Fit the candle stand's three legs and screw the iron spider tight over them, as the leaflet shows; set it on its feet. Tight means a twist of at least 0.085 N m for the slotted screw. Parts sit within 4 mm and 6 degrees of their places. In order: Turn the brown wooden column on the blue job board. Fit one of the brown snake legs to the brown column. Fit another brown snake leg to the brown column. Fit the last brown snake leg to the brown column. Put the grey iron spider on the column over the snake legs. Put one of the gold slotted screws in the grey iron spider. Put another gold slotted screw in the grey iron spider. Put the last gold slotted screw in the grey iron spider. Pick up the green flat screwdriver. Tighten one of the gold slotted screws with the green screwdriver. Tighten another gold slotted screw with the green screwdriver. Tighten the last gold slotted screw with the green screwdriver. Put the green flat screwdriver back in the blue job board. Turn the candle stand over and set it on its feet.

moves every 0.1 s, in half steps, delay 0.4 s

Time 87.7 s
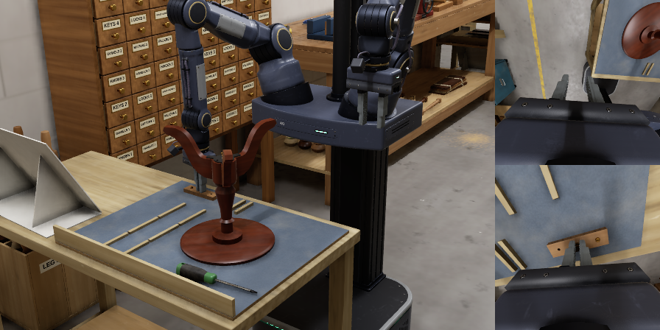C521 R457705718500600501434500575008e456568717 L566618608500600500421500561034e599526671

R500392502500426500500
R502376500500410500500
R502366502500400500500
R500362502500396500500
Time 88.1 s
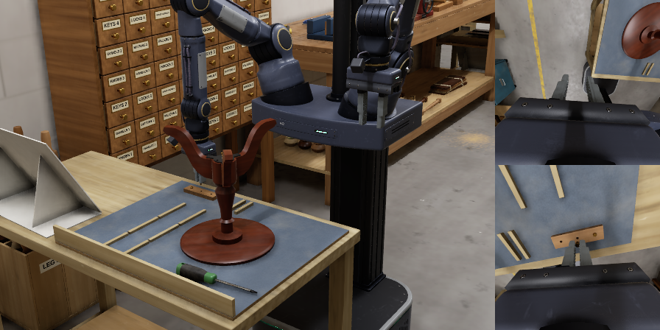C521 R457695718500600500427500569008e459558721 L566618608500600500421500561034e599526671

R500366500500398498500
R503374490500398498500
R506388472500396500500
R515418439500396500500
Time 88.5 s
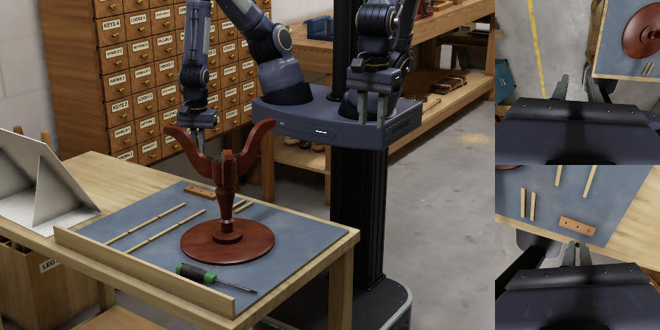C521 R457670718500600500401500513008e466537744 L566618608500600500421500561034e599526671

R524446406500394498500
R530472382502396498500
R531482372500398500500
R534486366498398500500
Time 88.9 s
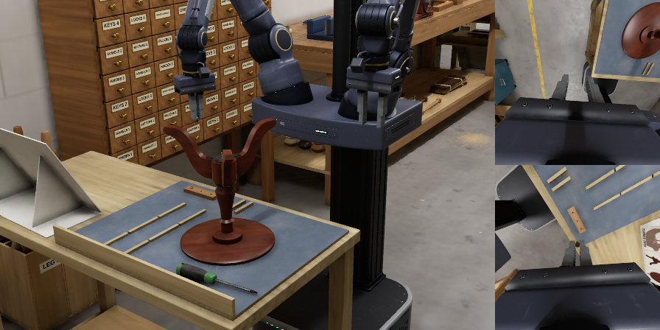C521 R458644716500600500418500443008e475528767 L566618608500600500421500561034e599527671

R536486365498396500500
R533488370498400500500
R533488368498398500500
R531486368498398500500
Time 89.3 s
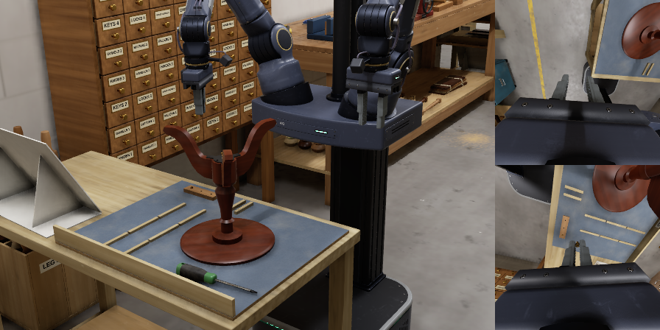C521 R463636693500600501481501402008e470532756 L566619608500600500421500561034e599527671

R531488372498400500500
R525494396498418500500
R521504418498434500500
R512530453498462500500
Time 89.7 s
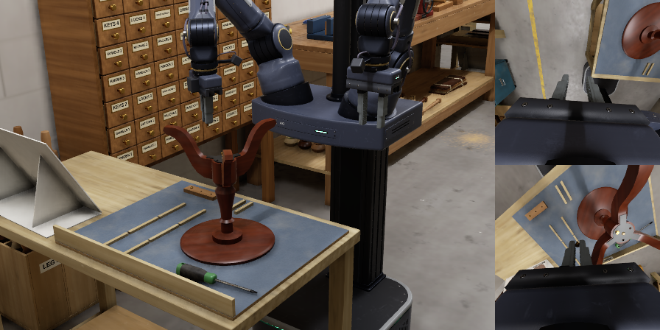C521 R470633665500600501553501415008e465542735 L566618608500600500421500561034e599526671

R506556480498482500500
R500558496
R500542502
R500524502
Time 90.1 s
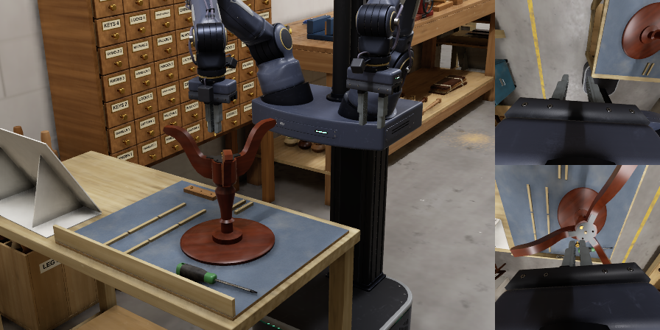C521 R476632641500600501592500461008e466555717 L566619608500600500421500561034e600526671

R500512502500500500500
R500504502
R500502504
R500500504
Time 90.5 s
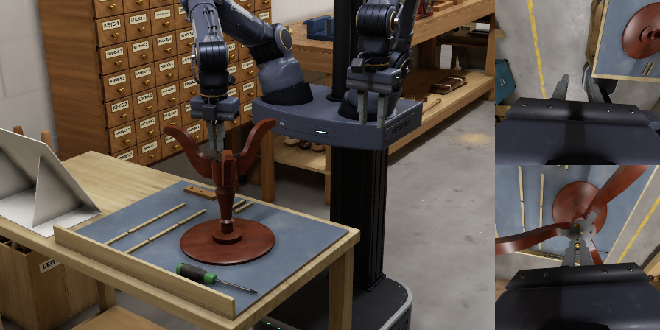C521 R477643638500600500595500469008e466561712 L566618608500600500421500561034e600526672

hold
hold
hold
hold
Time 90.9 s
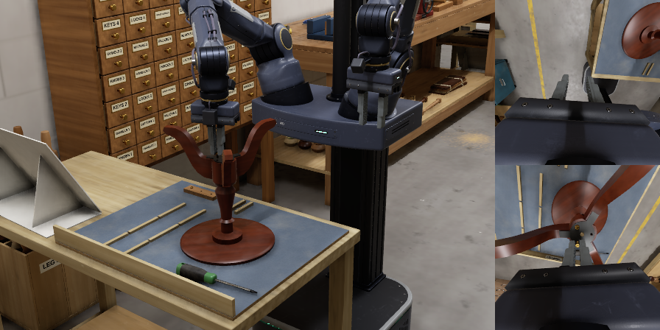C521 R477645638500600500595500469008e466561712 L566618608500600500421500561034e600526671

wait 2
R500500502
R500500500
R498502500
R498502500
R500504500
hold
R500504502
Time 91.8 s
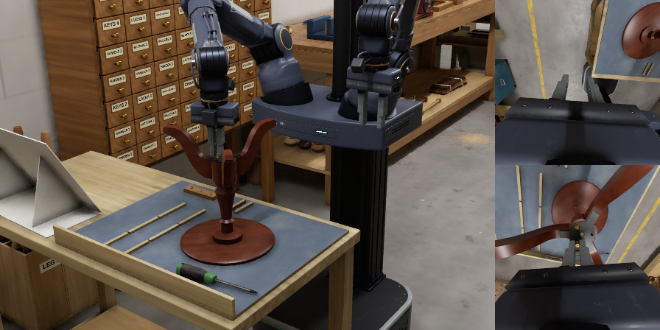C521 R476645638500600500595500469008e466562712 L566618608500600500421500561034e600526671

R500504502
R500506504
R500506504
R500504502
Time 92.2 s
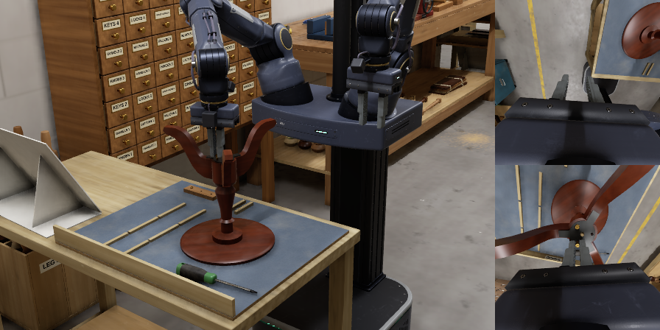C521 R476646637500600500595500469008e466562711 L566619608500600500421500561034e600526671

R500498502
hold
hold
hold
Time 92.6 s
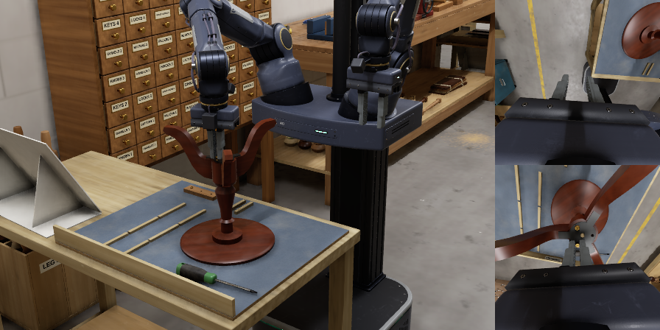C521 R476647638500600500595500469008e466563711 L567618608500600500421500561034e600526671

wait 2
R500498502498524500500
R500498502498550500500
R500498502500580500500
R500498502500602500500
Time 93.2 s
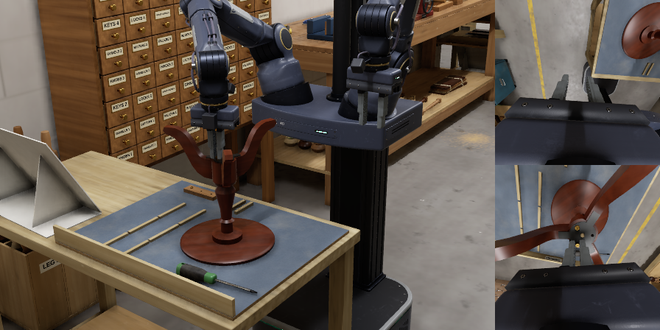C521 R476647638500600501595500469008e466563711 L566618608500600500421500561034e600526671

R500500502500614500500
R500500502500614500500
R500500502500618500500
R500500502500616502500
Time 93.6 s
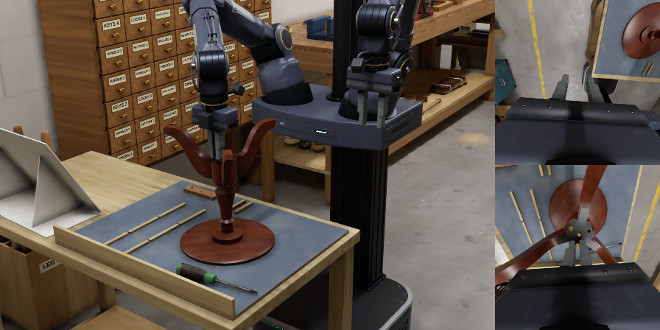C521 R476647638501600500573500431008e467561711 L566618608500600500421500561034e600526671

R500500502500616500500
R500500502500616500500
R500500502500614500500
R500500502500616500500
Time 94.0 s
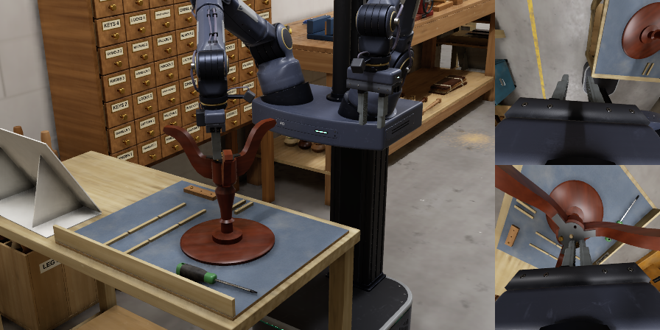C521 R476647638501600500497500400008e472558710 L566618608500600500421500561034e599526671

R500500502500618500500
R500500502500616500500
R500500502500616500500
R500500502500618500500
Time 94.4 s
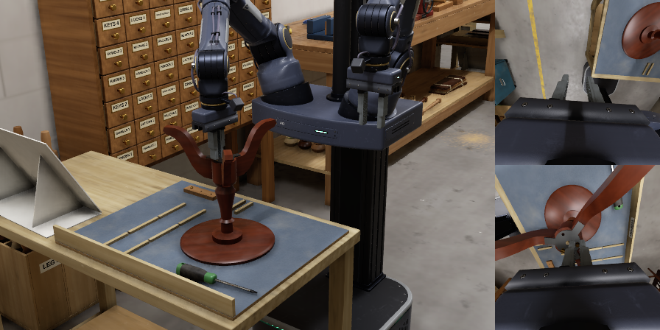C521 R476647638500600499424500435008e478554709 L566618608500600500421500561034e599526671

R500500502500616500500
R500500502500614500500
R500500502500614500500
R500500502500616500500
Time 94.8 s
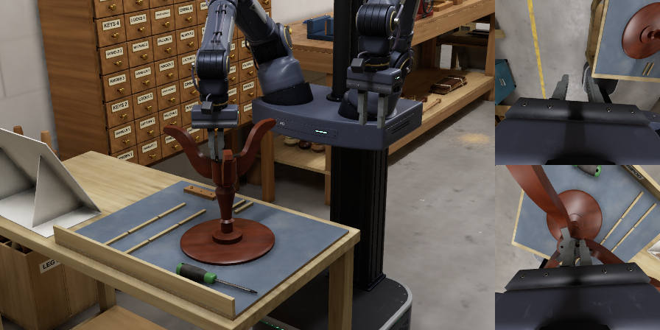C521 R476647638500600500401500515008e484552707 L566619608500600500421500561034e599526671

R500500502500614500500
R500500502500616502500
R500500502500616502500
R500500502500614500500
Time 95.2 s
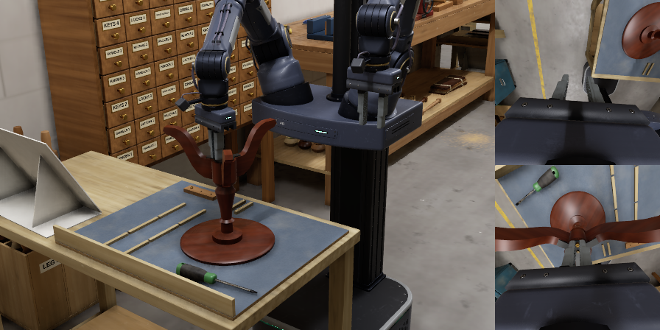C521 R476647638500600500445500584008e491551705 L567619608500600500421500561034e599526671

R500500502498614500500
R500502502498616500500
R500502502500616500500
R500502502500612500500
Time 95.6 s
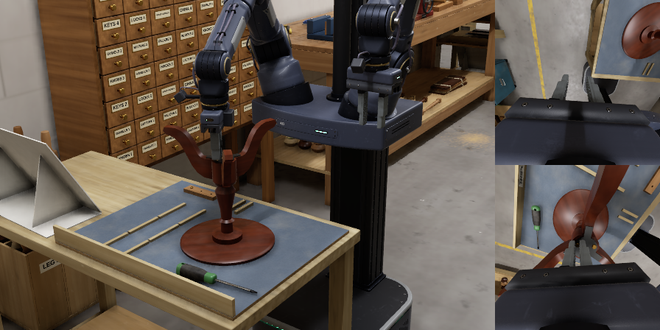C521 R476647638500600500527500596008e498551703 L567619608500600500421500561034e599526671

R500502502500594502500
R500502502500568502500
R500500502500534500500
R500500502500512500500
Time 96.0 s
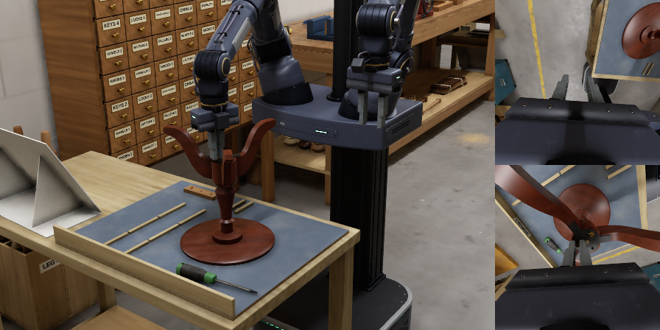C521 R476647638500600500590500544008e505552701 L567618608500600500421500561034e599526671

hold
hold
R500500502500498500515
R500500502500500500509
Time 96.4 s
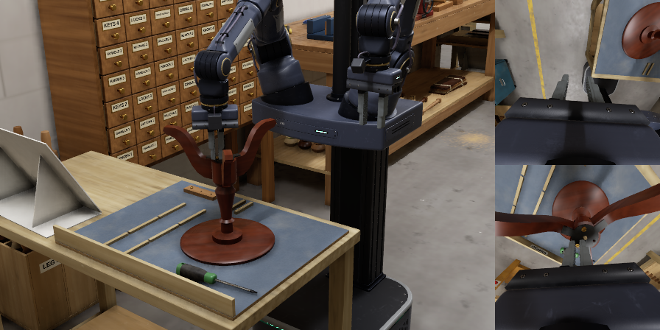C521 R476647638500600500600500504008e509553700 L567619608500600500421500561034e599526671

hold
hold
hold
R500484504
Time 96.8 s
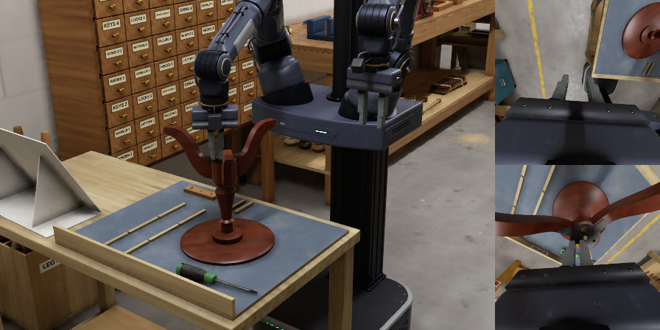C521 R476647638500600501600500504008e509553700 L567619608500600500421500561034e599526671

R500466504
R500440504498498500500
R497426510500496500500
R489436531500488500500
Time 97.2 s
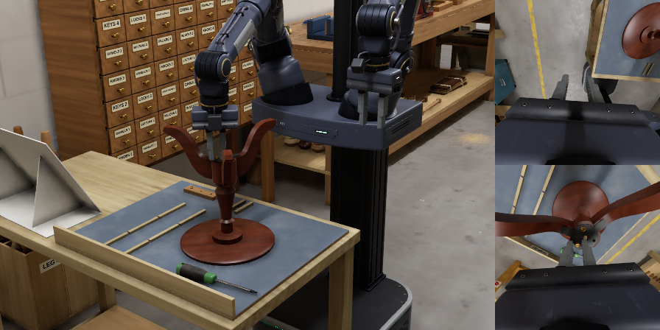C521 R476647637500600501600500503017e509554700 L567619608500600500421500561034e600526671

R483460559500476500500
R472484592500460500500
R464500619500450500500
R460508635500444500500
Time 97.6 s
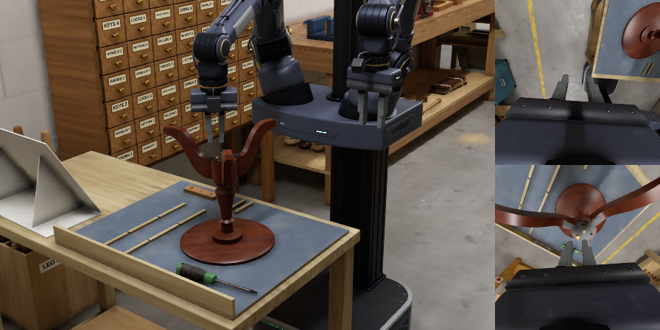C521 R476635639500600500600500506017e509549703 L567619608500600500421500561034e600526671

R458510641502440500500
R458512637502440500500
R458512639502440500500
R458510639502440500500
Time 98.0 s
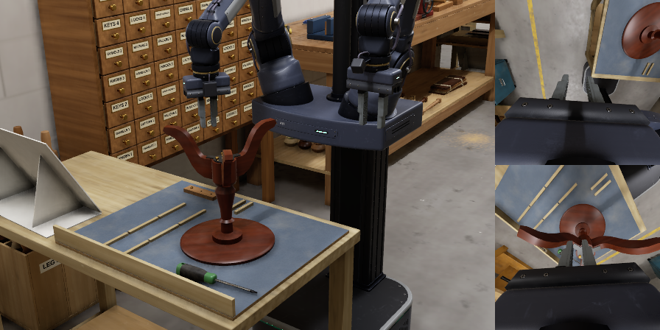C521 R469632659500600500593501535017e506537716 L567619608500600500421500561034e599526671

R458510641500440500500
R460512637500440500500
R460516633502440500500
R466536614502440500500
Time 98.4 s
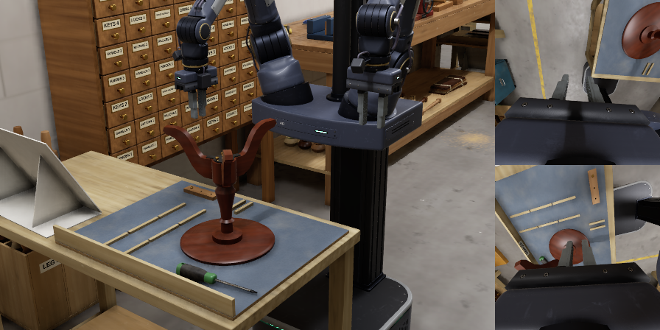C521 R461635688500600500569500572017e496527735 L566619608500600500421500561034e599526671

R475560586502442500500
R484592551502440500500
R492618521502440500500
R499634508500440500500
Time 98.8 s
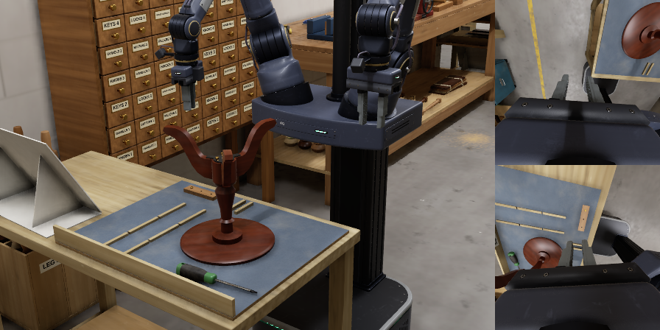C521 R452638716500600499532501595017e488523756 L566618608500600500421500561034e599526671

R502640504500440500500
R500632502498444502500
R502624500498448502500
R502602500498460500500
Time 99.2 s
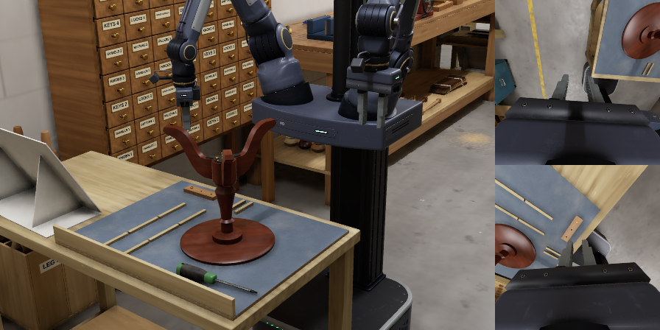C521 R449660725500600501488500599017e477529750 L566618608500600500421500561034e599527671

R500578500500474500500
R500558500
R502544502500496502500
R500524502
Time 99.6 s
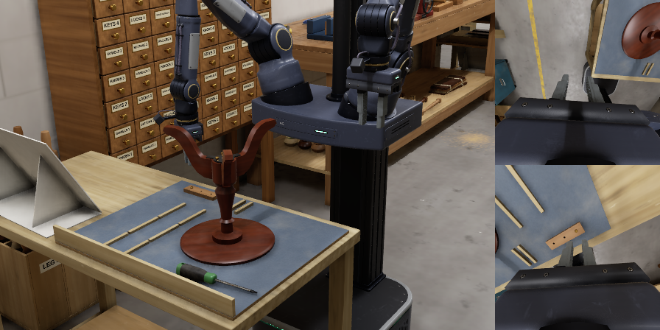C521 R449687725500600500451500587017e458549735 L566618608500600500421500561034e599526671

R500510502
R500502500
hold
hold
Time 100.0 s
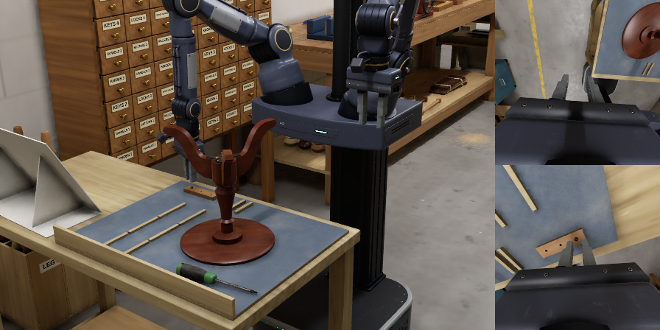C521 R449699725500600500444500583017e451562728 L566618608500600500421500561034e599526671

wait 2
R502500502
R502504500
R502510500
R500514498
R500516498
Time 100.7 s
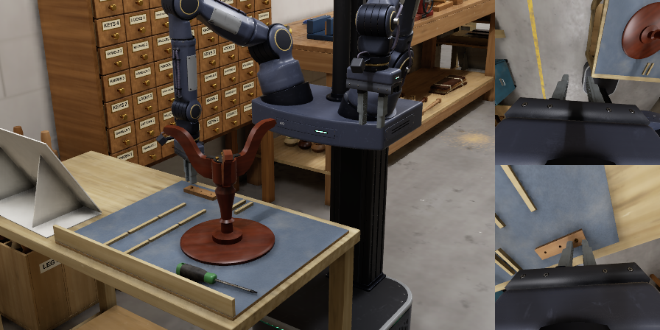C521 R449700725500600500444500583017e451563727 L566618608500600500421500561034e599526671

R502516498
R502512500
R502508500
hold
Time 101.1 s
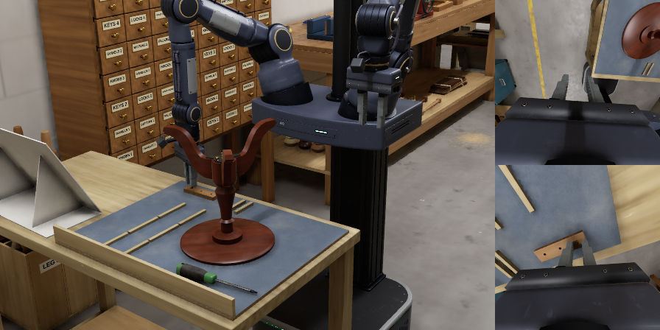C521 R449703725500600500444500583017e451565726 L566618608500600500421500561034e599526671

hold
R500500502500500498483
hold
hold
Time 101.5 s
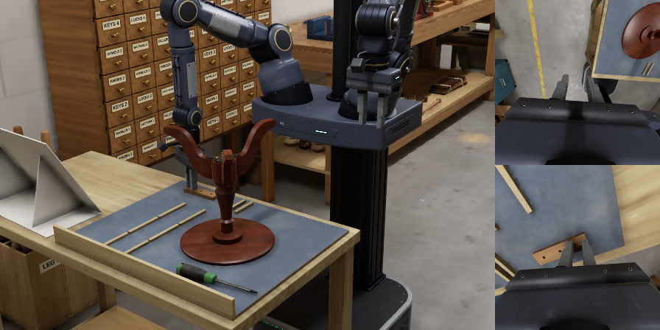C521 R449705724500600500444500583017e450568725 L566618608500600500421500561034e599526671

hold
hold
hold
hold
hold
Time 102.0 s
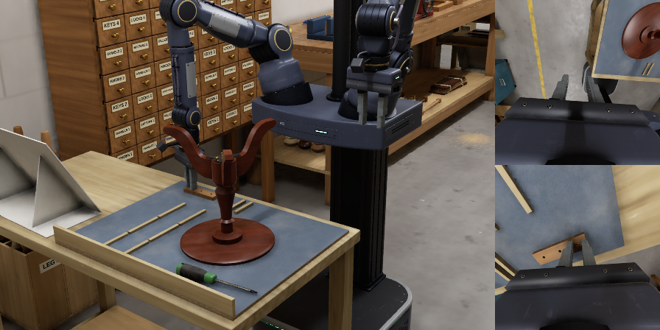C521 R449705724501600500444500583017e449568725 L566618608500600500421500561034e599526671

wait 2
R502484500
R502466500
R500448502500490502500
R502436502500476500500
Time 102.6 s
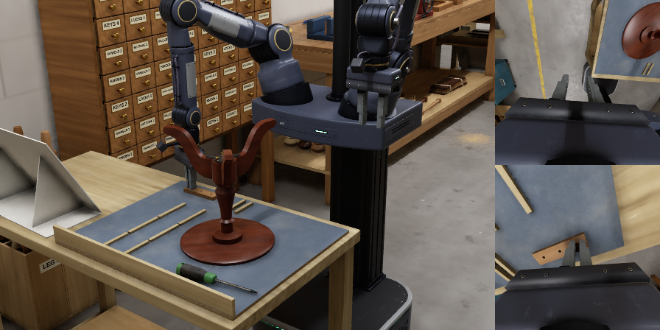C521 R449705724501600500444500583008e449568725 L566618608500600500421500561034e599526671

R500416500498454500500
R500398502500432500500
R502382502500416500500
R502372500500406500500
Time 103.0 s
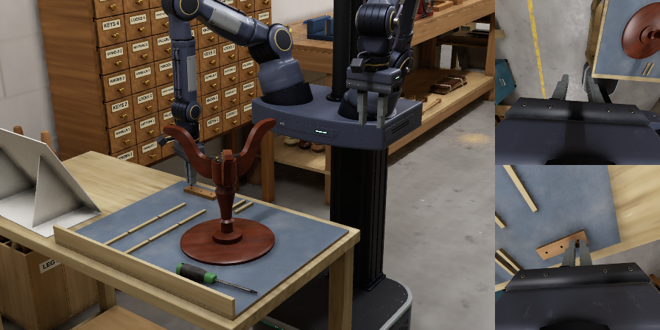C521 R449699724500600500442500581008e452562727 L566618608500600500421500561034e599526671

R500364502500400500500
R500364502500398500500
R505374492500402500500
R510384477500400500500
